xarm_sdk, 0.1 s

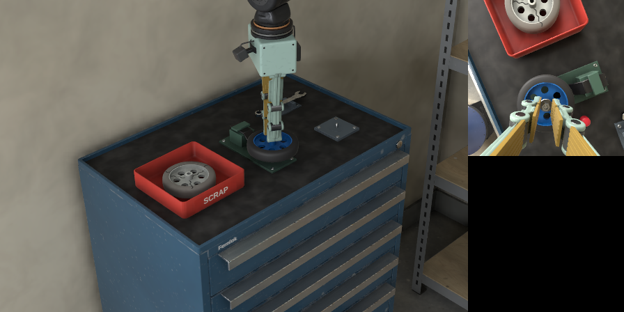R 912 150 88, 0 0 -100, 87 -50 0, 21. Camera -209 1211 1001, 65 -54 -54, -66 -75 -3
arm.set_servo_cartesian([912.2, 150.1, 88.0, -179.9, -0.1, 60.3])
arm.set_gripper_position(103)

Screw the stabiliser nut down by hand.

arm.set_servo_cartesian([912.2, 150.1, 86.9, -179.9, -0.1, 80.8])
